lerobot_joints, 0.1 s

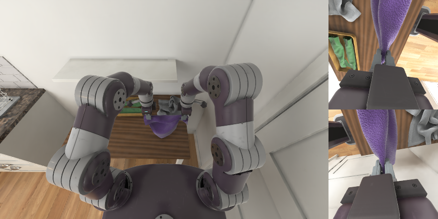R joints -12 22 9 110 -1 38 -78, 434 -116 248, 0 0 -100, 100 0 0, 14. L joints -15 8 39 87 0 47 -75, 436 91 248, -2 1 -100, -100 1 2, 15. Torso joints 816. Base. Head 0 52. Camera 31 0 845, 61 0 -79, 0 -100 0
{"right_j1.pos": -11.6, "right_j2.pos": 22.1, "right_j3.pos": 9.3, "right_j4.pos": 109.6, "right_j5.pos": -0.5, "right_j6.pos": 38.4, "right_j7.pos": -78.2, "right_grip.pos": 15, "left_j1.pos": -15.0, "left_j2.pos": 8.1, "left_j3.pos": 39.3, "left_j4.pos": 86.6, "left_j5.pos": -0.4, "left_j6.pos": 46.6, "left_j7.pos": -75.2, "left_grip.pos": 16, "t1.pos": 816.3, "forward.pos": 0.0, "left.pos": 0.0, "turn_left.pos": 0.0, "pan.pos": 0.0, "tilt.pos": 52.1}

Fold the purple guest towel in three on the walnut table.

{"right_j1.pos": -12.7, "right_j2.pos": 13.0, "right_j3.pos": 9.2, "right_j4.pos": 115.4, "right_j5.pos": -0.5, "right_j6.pos": 41.6, "right_j7.pos": -77.1, "right_grip.pos": 14, "left_j1.pos": -16.5, "left_j2.pos": -1.0, "left_j3.pos": 38.6, "left_j4.pos": 93.2, "left_j5.pos": -0.4, "left_j6.pos": 49.6, "left_j7.pos": -73.7, "left_grip.pos": 14, "t1.pos": 816.8, "forward.pos": 1.0, "left.pos": 0.0, "turn_left.pos": 0.0, "pan.pos": 0.1, "tilt.pos": 52.0}
